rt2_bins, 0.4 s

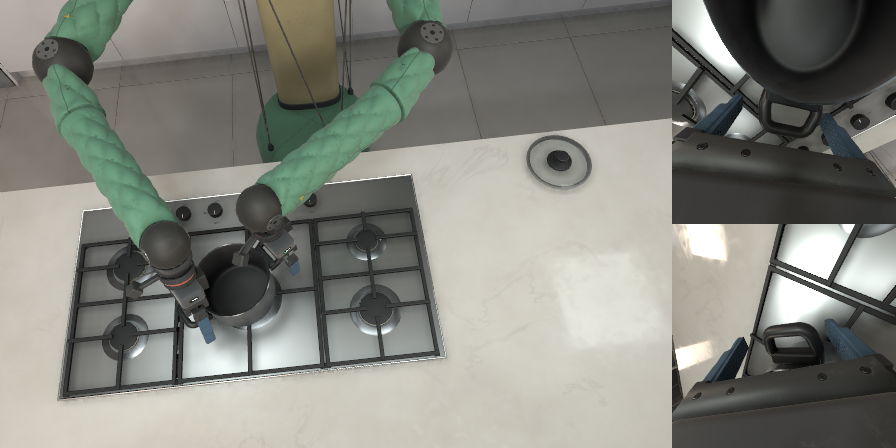R 1099 -253 104, 44 2 -90, -75 -54 -38, 108. L 964 -78 102, 0 0 -100, -81 -59 0, 108. Camera 1399 56 1123, -43 0 -90, 10 99 -5

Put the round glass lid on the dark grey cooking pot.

0 112 120 160 128 128 128 5 126 138 162 128 128 128 4
